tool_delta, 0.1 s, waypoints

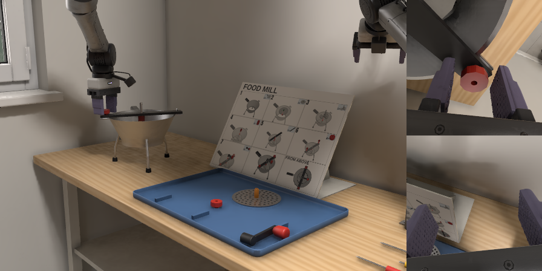R 441 70 1188, 28 70 66, 92 0 -38, 94. L -315 258 1480, 0 100 0, -57 0 -82, 44. Base. Camera 447, 0 23 97, 100 0 0

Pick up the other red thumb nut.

R500500500500499500500 L504501468500500500540 B500500500
